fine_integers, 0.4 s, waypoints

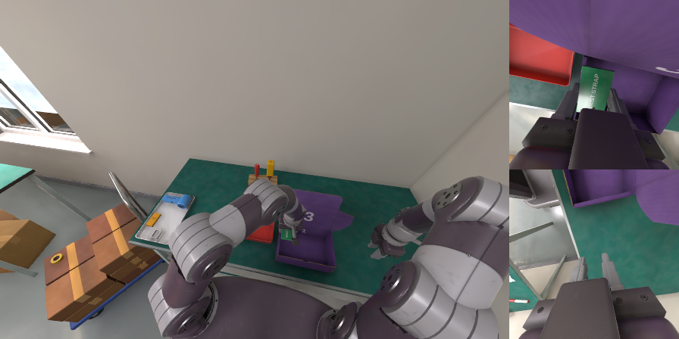R 355 -381 231, 1 -1 -100, 100 -1 1, 30. L 424 -61 132, 14 1 -99, 5 -100 0, 54. Base. Head 12 44. Camera 23 14 903, 70 15 -70, 20 -98 0
35487,-38099,23085,22272,22024,-21,2975,42431,-6122,13240,-31271,-717,-2230,5371,0,0,0,2024,7711

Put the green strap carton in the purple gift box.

35474,-38071,23094,22277,22028,-13,2975,42782,-8934,13240,-31393,231,-2247,5162,1,14,1,2034,7711
